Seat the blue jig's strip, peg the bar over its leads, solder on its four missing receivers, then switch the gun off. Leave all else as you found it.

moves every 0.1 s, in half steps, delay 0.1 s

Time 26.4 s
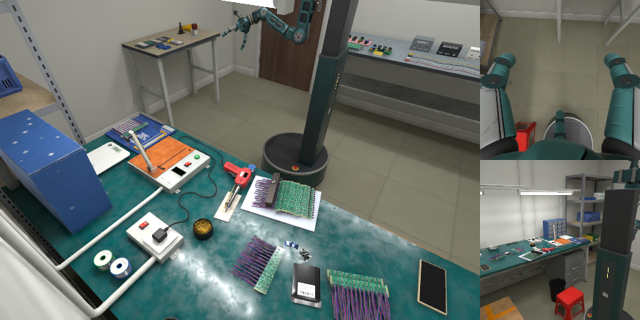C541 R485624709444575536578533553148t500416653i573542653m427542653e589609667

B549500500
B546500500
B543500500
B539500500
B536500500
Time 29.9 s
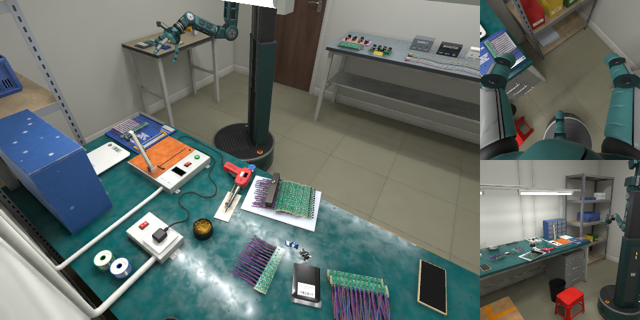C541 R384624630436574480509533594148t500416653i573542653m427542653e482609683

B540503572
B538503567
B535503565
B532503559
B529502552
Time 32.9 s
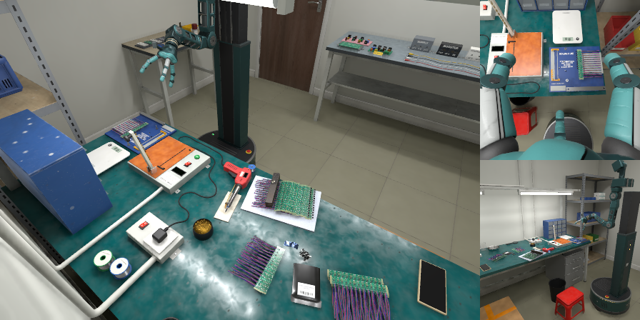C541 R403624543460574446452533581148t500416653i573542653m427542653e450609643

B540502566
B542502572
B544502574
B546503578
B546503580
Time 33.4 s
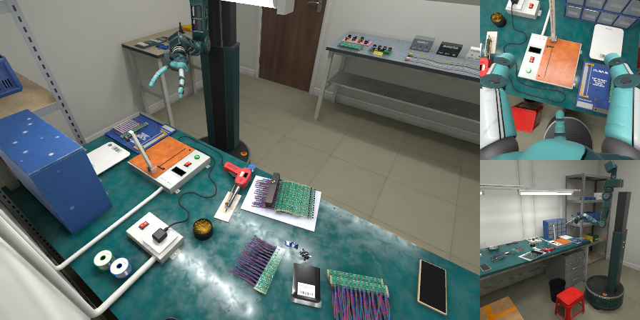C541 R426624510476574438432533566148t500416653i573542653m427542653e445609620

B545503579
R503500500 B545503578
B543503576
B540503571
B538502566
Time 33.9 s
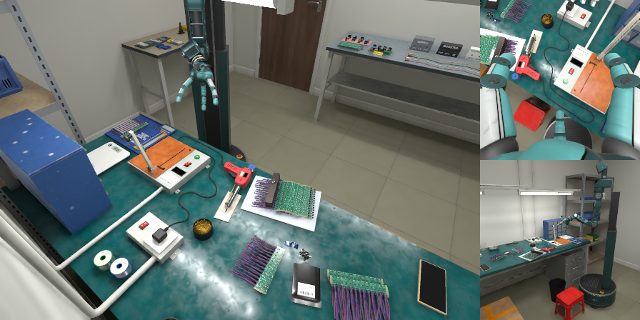C541 R457624486494575434417533545148t500416653i573542653m427542653e446609594

B535502559
B530502553
R499500501 B526502546
B521501535
B516501525
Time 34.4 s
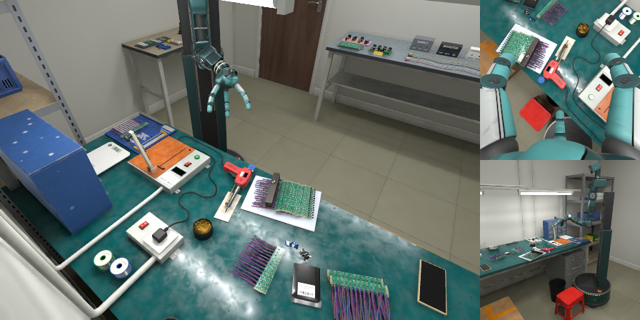C541 R489624472509575434409533524148t500416653i573542653m427542653e452609576

R497498503 B510501518
B505501510
R497498503
hold
hold
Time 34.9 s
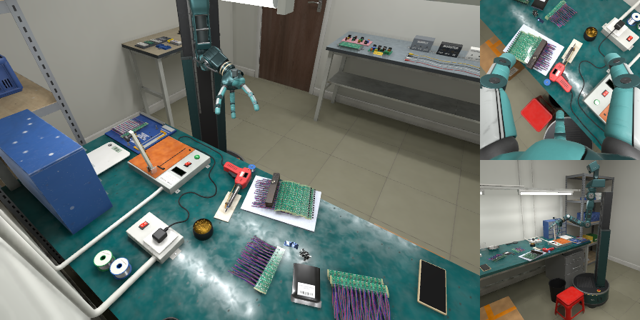C541 R495624470512574434408533521148t500416653i573542653m427542653e454609571

hold
hold
hold
hold
hold
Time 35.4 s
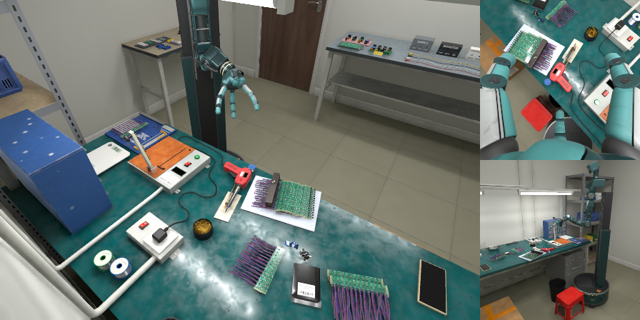C541 R495624470512574434408533520148t500416653i573542653m427542653e454609572

R500502500
R500510500e500510500
R500524500e500526500
R500538500e500538500
R500548500e500542503
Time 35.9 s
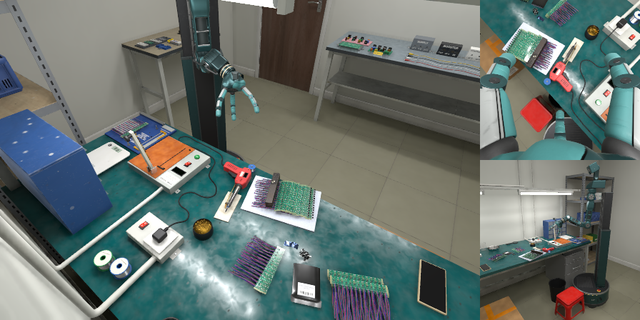C541 R495628470512574434408533520148t500416653i573542653m427542653e454611572

R500552500e499542504
R500546500e499542501
R500542500e500542500
R500542500e500542500
R500540500e500542500
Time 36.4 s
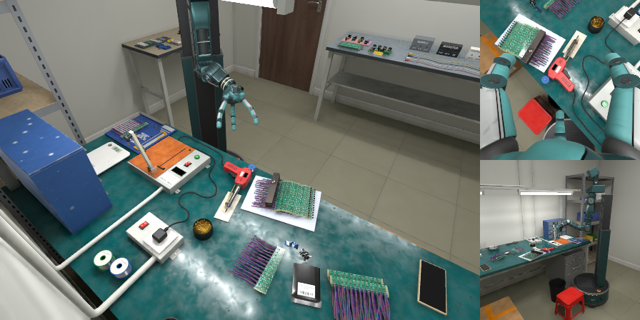C541 R495641470512574434408533520148t500416653i573542653m427542653e454623572

R500538500e501542499
R500538500e501542499
R500532500e501542496
R500518500e501530496
hold
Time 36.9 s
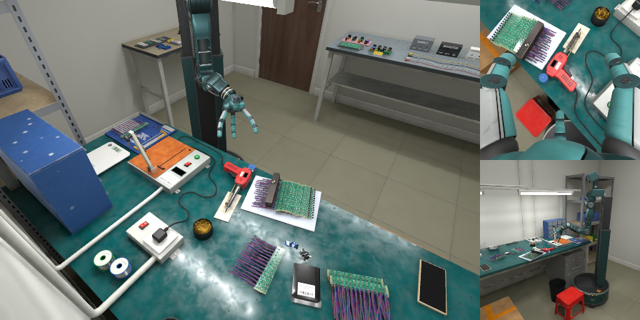C541 R495651470512575434408533520148t500416653i573542653m427542653e454634572

hold
hold
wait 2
R501498496499500499500
R506488484496500496500
R511476470490498491500
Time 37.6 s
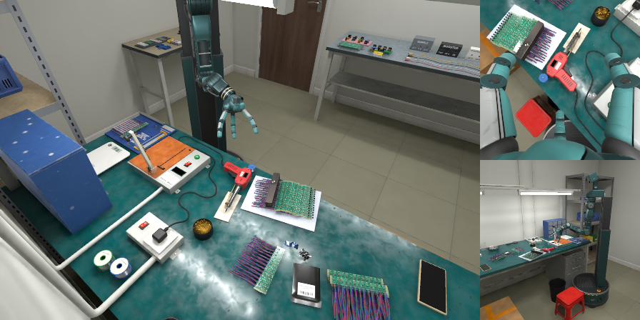C541 R495651470512574434408533520148t500416653i573542653m427542653e454636571

R516462455484498485500
R516448439479500481500
R514432424473504476500
R505416413470506471500
R493404406468510469500
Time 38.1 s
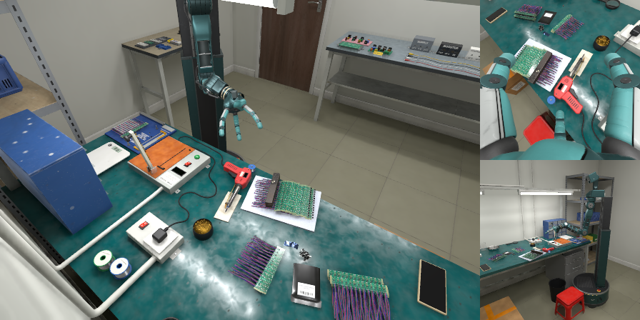C541 R499638456522560423414550513148t500416653i573542653m427542653e456635563

R475392398465518467500
R454386392465524464500
R428384391469530462500
R407388394473536461500
R386398399479542460500
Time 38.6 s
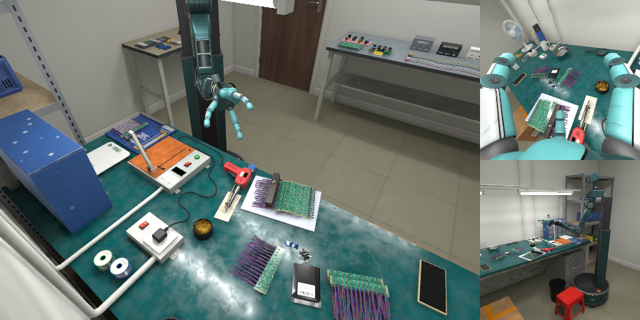C541 R490608427520526406437578508148t500416653i573542653m427542653e458629544

R368414405486546461500
R360434414496548462500
R358454425505548464500
R360472438512546465500
R371490450521542468500
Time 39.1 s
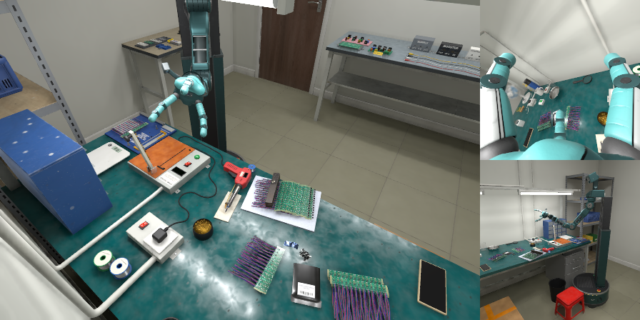C541 R454587401486517402475595520148t500416653i573542653m427542653e455617523

R388504460526534470500
R406512470531528474500
R421516481532522475500
R441518488533514478500
R457518494530510481500
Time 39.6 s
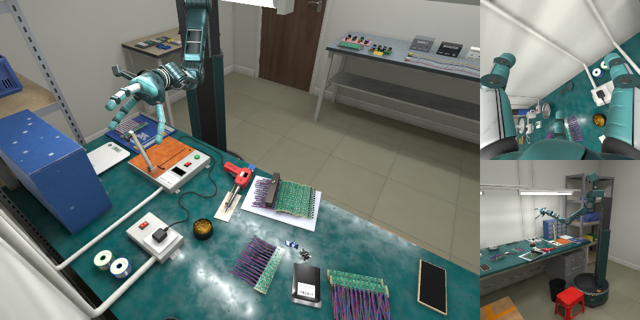C541 R424589391467546418510588546148t500416653i573542653m427542653e449601508

R470514498527506484500
R480510501522504487500
R487506502516500490500
R492504503511500494500
R495502503507500495500
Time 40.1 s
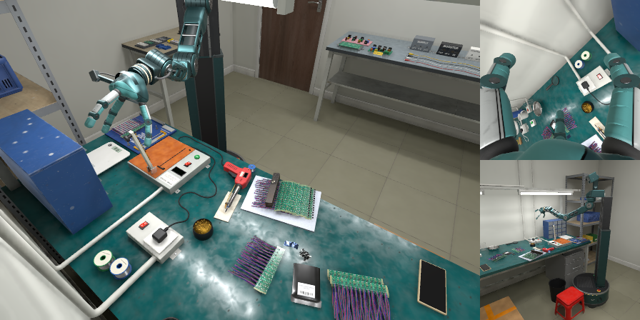C541 R417593391471568433523573564148t500416653i573542653m427542653e444591502

hold
hold
R501500499
R501502499
R500508500e500508500
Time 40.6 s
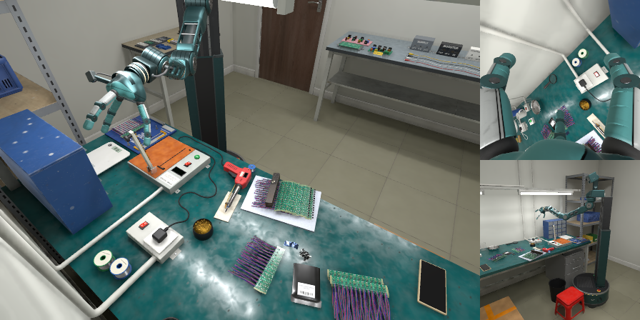C541 R416593391472571435525570566148t500416653i573542653m427542653e444590501

R500518500e500518500
R500526500e500528500
R500532500e500534500
R500540500e500540500
R500548500e501544501
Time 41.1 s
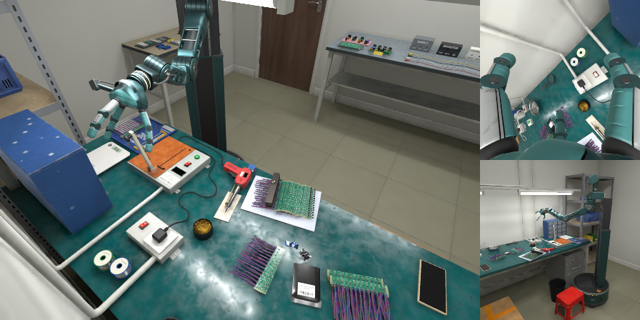C541 R416600391472571435525571566148t500416653i573542653m427542653e444595501

R500550500e501546501
R500550500e501546501
R500546500e501544501
R500540500e500540500
R500536500e500538500
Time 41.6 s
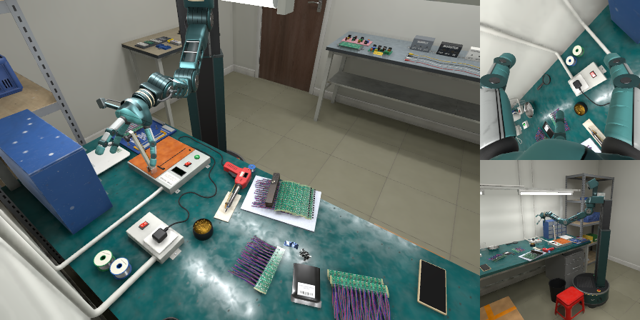C541 R416614391472571435525571566148t500416653i573542653m427542653e444607501

R500536500e501538499
R500538500e500540500
R500542500e500542500
R500540500e500542500
R500542500e500542500
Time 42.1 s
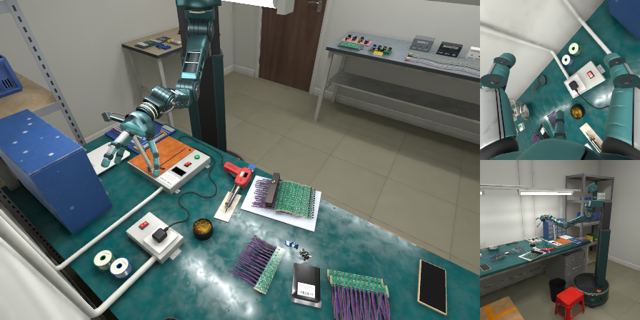C541 R416624391472571435525571566148t500416653i573542653m427542653e444618501

R500540500e500542500
R500542500e500544500
R500544500e500544500
R500544500e501544501
R500544500e501542501
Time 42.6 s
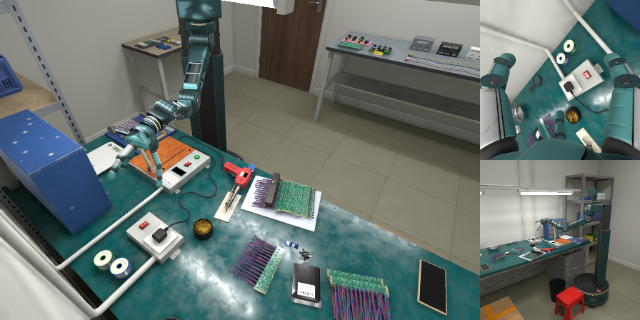C541 R416636391472571435525571566148t500416653i573542653m427542653e444630501

R501540501e500540500
R501538501e500540500
R500538500e500540500
R500540500e500540500
R500540500e500538500
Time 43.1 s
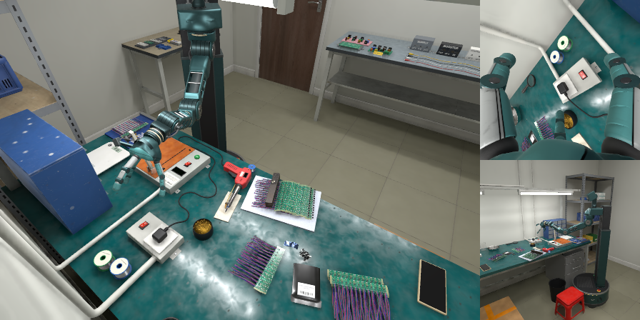C541 R416647391472571435525571566148t500416653i573542653m427542653e444641501

R500536500e500538500
R500540500e500540500
R500538500e500540500
R500538500e500540500
R500534500e501538499
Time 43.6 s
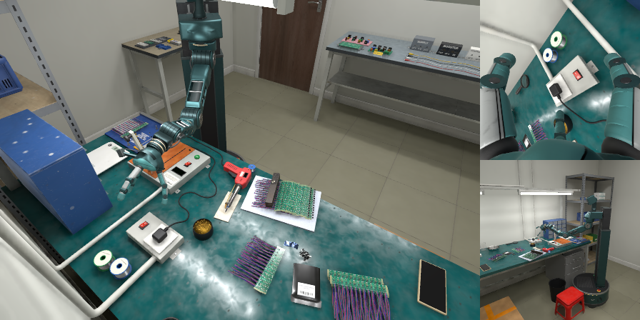C541 R416658391472571435525571566148t500416653i573542653m427542653e444652501

R500528500e500534497
R500518500e500522497
R500508500e501510499
hold
hold
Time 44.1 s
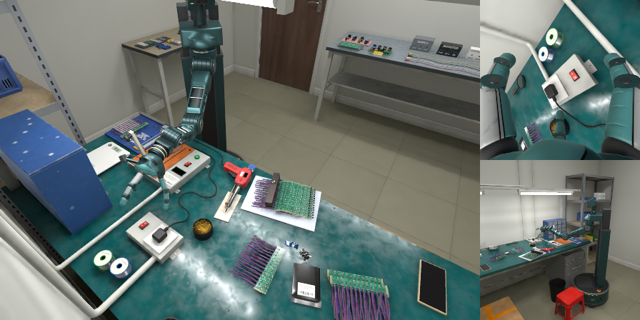C541 R416663391472571435525571566148t500416653i573542653m427542653e444659501

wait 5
Rt500501500
Rt500518507i493496504m507496504
Rt500551511i477487509m523487509
Rt500581501i458476510m542476510
Rt500595477i451471505m549471505
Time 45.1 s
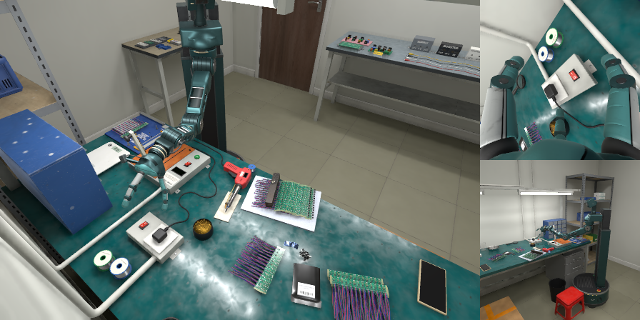C541 R416663391472571435525571566139t500427657i570540655m430540655e444659501

Rt500564476i465480501m535480501
hold
Ri497498500m503498500
Rt500500499i498499497m502499497
Rt500487508i494497486m506497486
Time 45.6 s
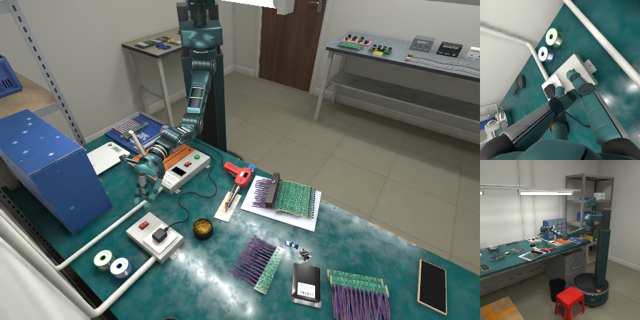C541 R416663391472571435525571566032t500529640i519511662m481511662e444659501

Rt500475514i492495465m508495465
Rt500475511i501500457m499500457
Rt500484506i506504467m494504467
Rt500486507
Rt500492503i504502496m496502496
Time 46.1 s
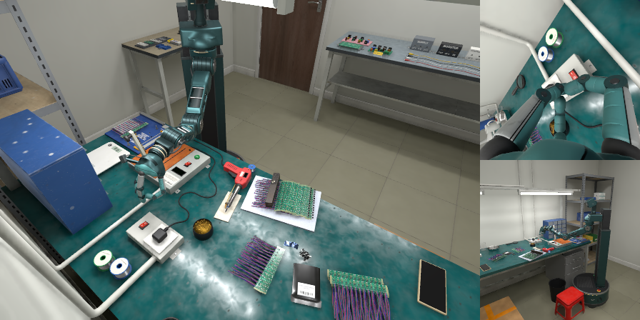C541 R416663391472571435525571566014t500514647i514508627m486508627e444659501

Ri502501497m498501497
Rt500496501
R500508500i500500498m500500498e500508500
R500518500e500518500
R500522500e500524500
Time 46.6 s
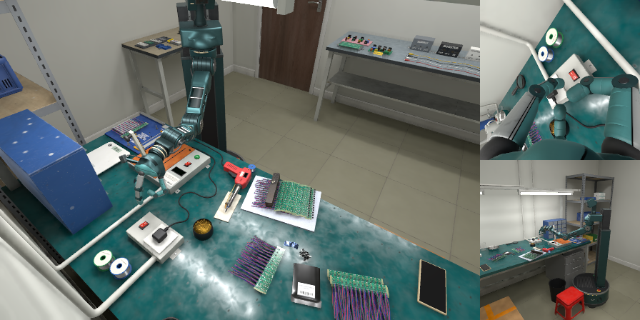C541 R416664391472571435525571566010t500500653i517510613m483510613e444660501

R500514500
hold
hold
hold
hold
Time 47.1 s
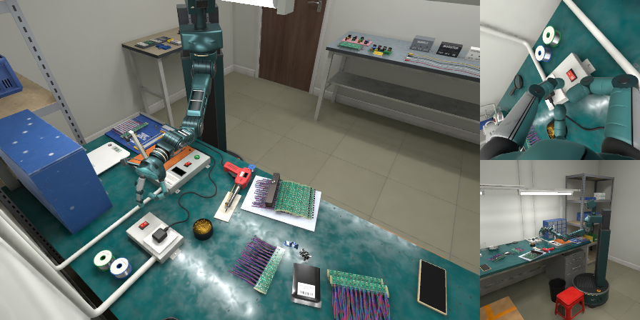C541 R416667391472571435525571566010t500500653i517510613m483510613e444663501

R498512490
R495524482
R491534471
R489544467
R491548471
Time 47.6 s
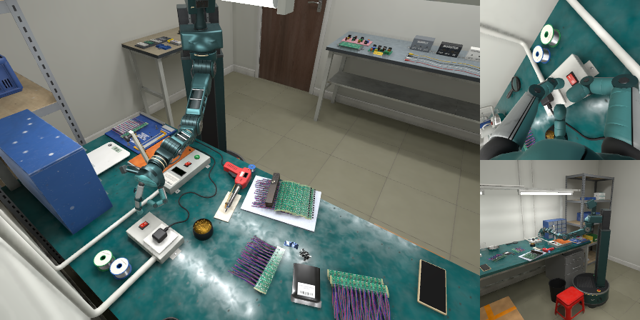C541 R415672387472571435525570566010t500500653i517510613m483510613e443660500

R494548479
R498542490
R500532497
R499524499
R497518497
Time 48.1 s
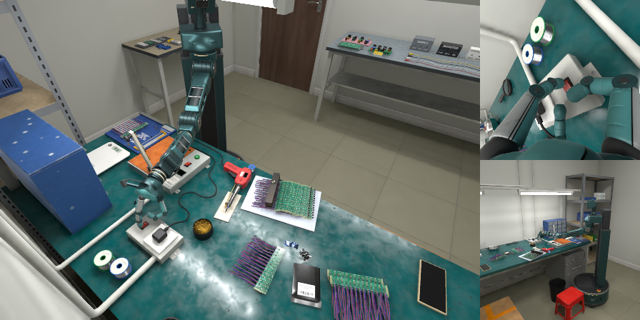C541 R413684382472571435525571566010t500500653i517510613m483510613e442654497

R497520497
R497522497
R499516499
R500512500
R499500499
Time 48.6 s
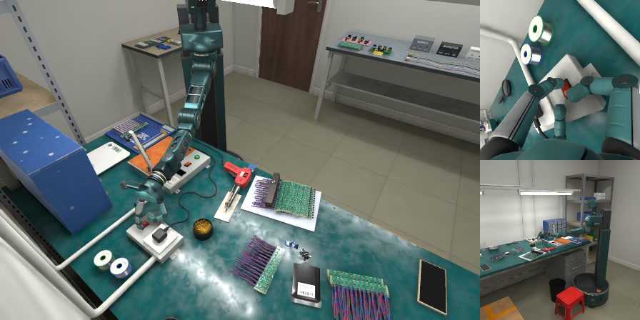C541 R413686382472570434525571566010t500500652i517510613m483510613e442650496

R499484501
R500462503
R503446503
R504446504
R503456503
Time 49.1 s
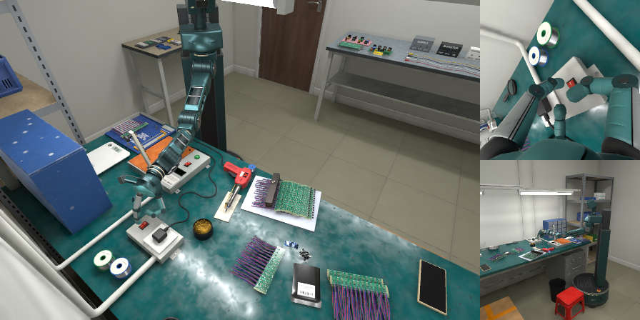C541 R413677382472571435525571566010t500500652i517510613m483510613e442653497

R501476501
hold
hold
hold
hold
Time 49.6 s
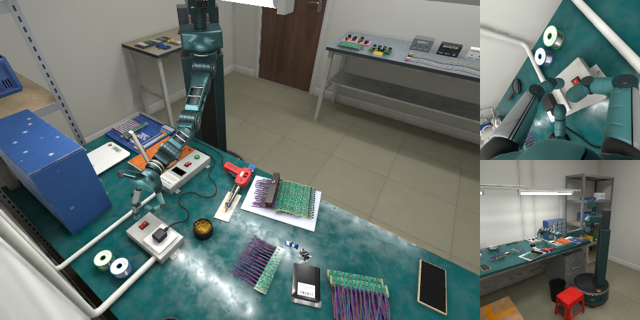C541 R414673382472571435525571566010t500500652i517510613m483510613e442653497

hold
R497500500
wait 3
R500498500
R500492500e500494500
R500484500e500486500
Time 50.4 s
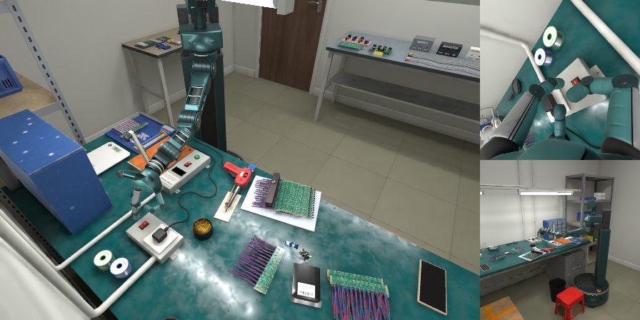C541 R413673382472571435525571566010t500500652i517510613m483510613e442653497

R500478500e500478500
R501472501e501470501
R501464501e501464501
R500458500e500460500
R500454500e500460500
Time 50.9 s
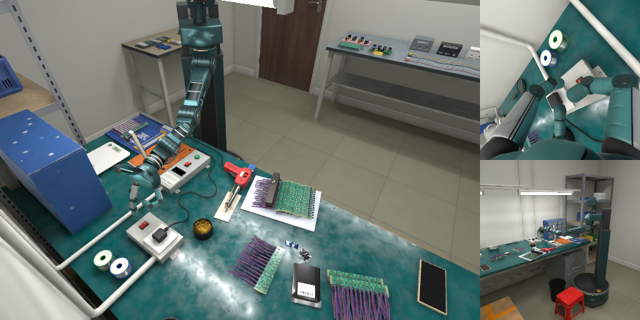C541 R413666382472571435525571566010t500500652i517510613m483510613e442646497

R500452500e500460500
R500456500e500460500
R500462500e500462500
R500466500e500464500
R500464500e500464500
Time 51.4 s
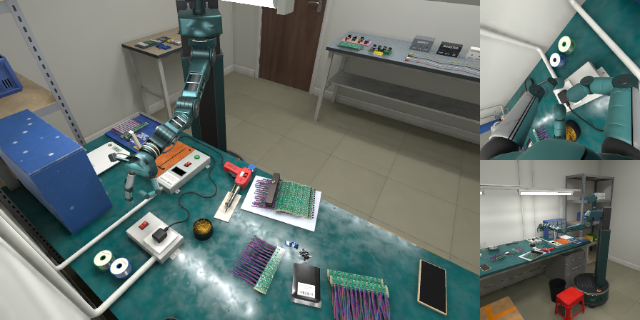C541 R413655382472571435525571566010t500500652i517510613m483510613e442635496

R500462500e500464500
R500466500e500466500
R500468500e500466500
R500466500e500464500
R500462500e500464500
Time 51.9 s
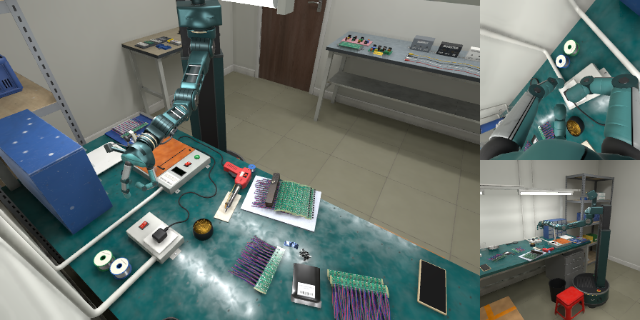C541 R413644382472571435525571566010t500500652i517510613m483510613e442625496

R500466500e501466501
R500464500e500466500
R500466500e501466501
R500468500e501466501
R501466501e501466501
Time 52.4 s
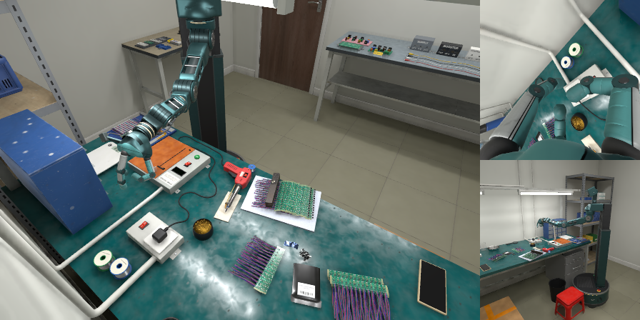C541 R413634382472571435525571566010t500500652i517510613m483510613e442615496

R501462501e501464501
R500462500e500462500
R500462500e500462500
R499462501e500462500
R500458500e500458500
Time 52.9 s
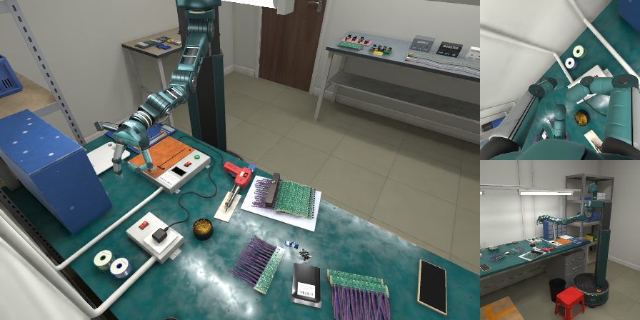C541 R413625382472571435525571566010t500500652i517510613m483510613e442606496

R500460500e500460500
R500462500e500462500
R500464500e500462500
R500460500e500462500
R500462500e500462500
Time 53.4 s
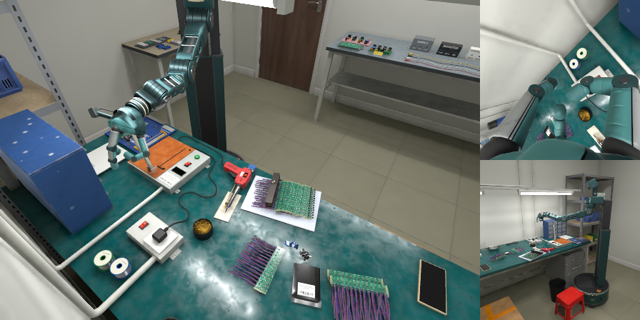C541 R413614382472571435525571566010t500500652i517510613m483510613e442595496

R500462500e500462500
R500462500e500462500
R500462500e500462500
R500464500e500464500
R500466500e501466501
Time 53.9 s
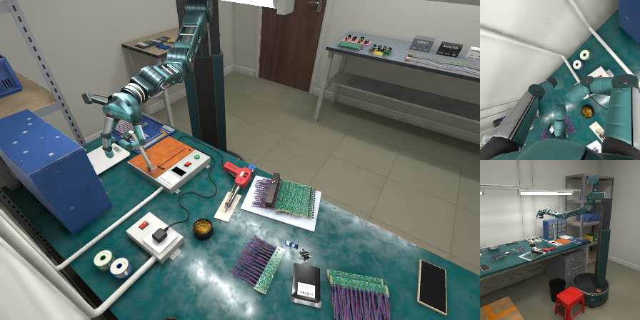C541 R413604382472571435525571566010t500500652i517510613m483510613e442584496

R500466500e501466501
R500464500e500464500
R500464500e500464500
R501464501e501466501
R501468501e501466501
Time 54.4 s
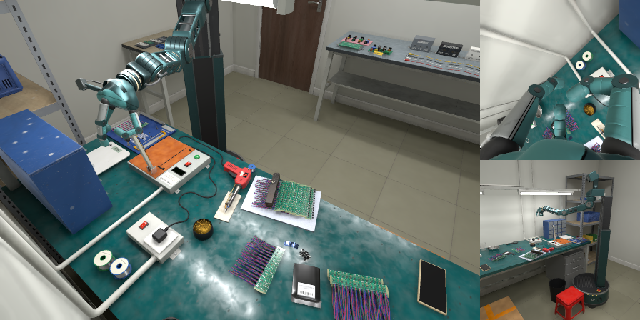C541 R413594382472571435525571566010t500500652i517510613m483510613e442575496

R500476500e501466501
R500484500e500476500
R500492500e500490500
hold
hold
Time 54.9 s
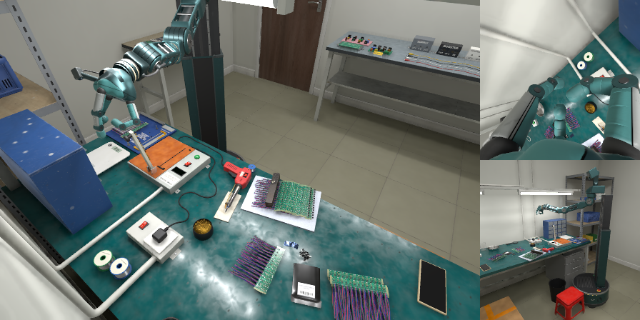C541 R413588382472571435525571566010t500500652i517510613m483510613e442568497

Rt500496502i501500504m499500504
Rt500475507i508505521m492505521
Rt500451508i529517538m471517538
Rt500433501i544525534m456525534
Rt500443494i546526517m454526517
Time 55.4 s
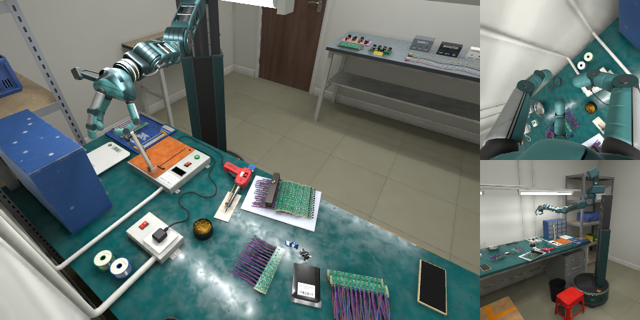C541 R413588382472571435525571566061t500463661i535520644m465520644e442568497

Rt500464491
Rt500485494
Ri504502499m496502499
hold
hold
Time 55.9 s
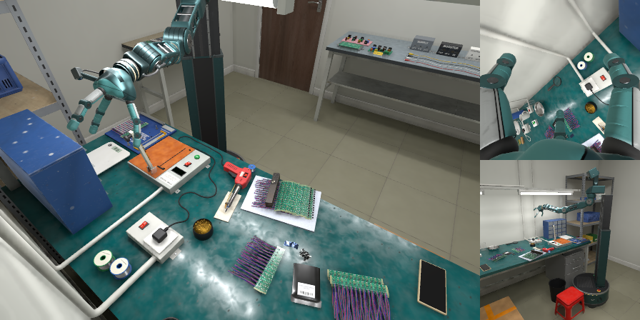C541 R413588382472571435525571566148t500416652i572542653m428542653e442568497

R494498500499500501500
R479496503493502505500
R454492507488504508500
R430488513481504513500
R408482523476504519500
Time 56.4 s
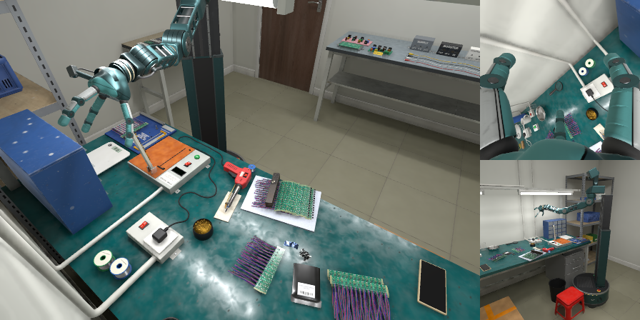C541 R406586383468565431523576561148t500416652i572542653m428542653e440570498

R396480536472502523500
R391480554471498530500
R397486572474494533500
R409494591480490538500
R423510608488486540500
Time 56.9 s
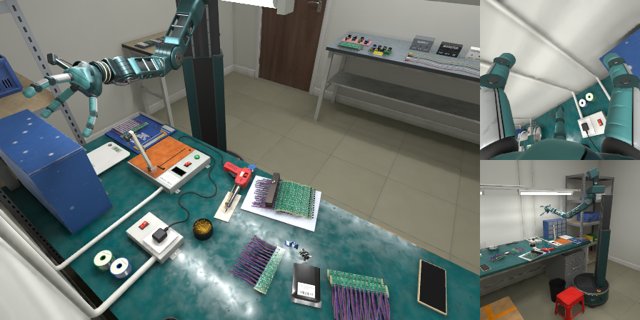C541 R378581396457536417500592540148t500416652i572542653m428542653e428586509

R441536621501482538500
R456560635514482536500
R471586642528484532500
R480608650540486524500
R486624658548490515500
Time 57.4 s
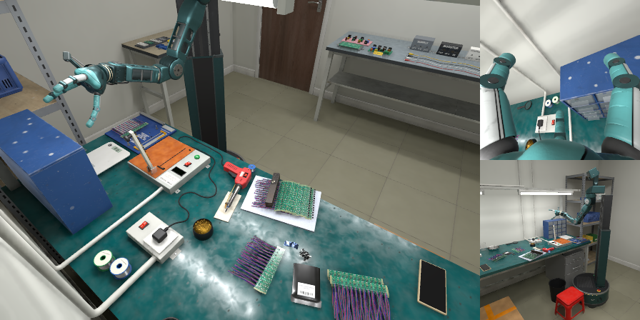C541 R365597431459531414464581547148t500416652i572542653m428542653e422608536

R492632666554496508500
R498632669557504499500
R503622668556510491500
R509604660553514488500
R513586648547516486500
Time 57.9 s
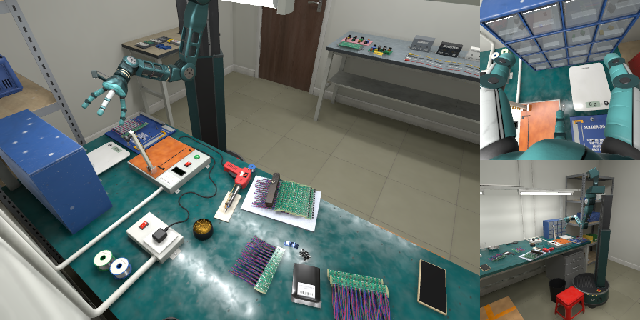C541 R363632477458568439463548579148t500416652i572542653m427542653e431620560

R516568627539516486500
R516548597529514488500
R513530564521510492500
R506514532512506495500
hold
